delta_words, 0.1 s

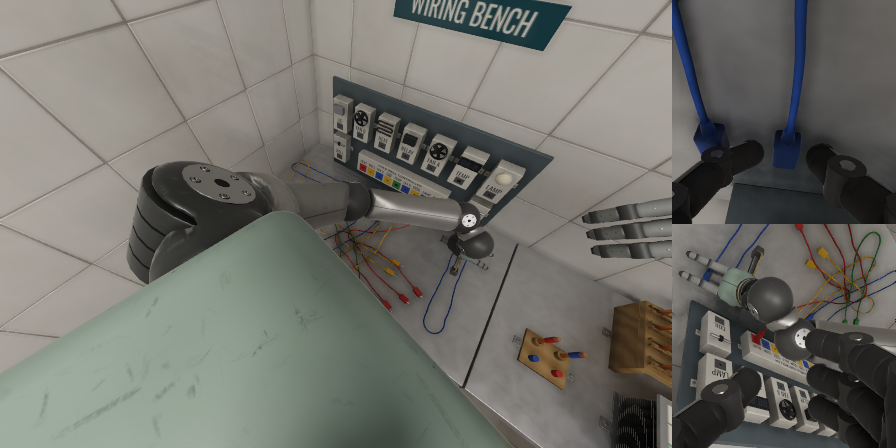R 391 273 161, -25 89 37, -96 -18 -20, 27, tips 0 -23 145, 23 21 146, 0 21 146, -23 21 146. L 421 702 356, 31 86 40, -84 4 55, 25, tips 0 23 145, 23 -101 131, 0 -20 147, -23 -98 134. Base. Camera 1571, 0 84 54, 100 0 0

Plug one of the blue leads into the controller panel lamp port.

R right 0 close 1t500500500i500500500m500500500r500500500 L left 1 down 4 near 1 tipaway 0 close 8t500496500i500498498m500505500r500496496 B500500500
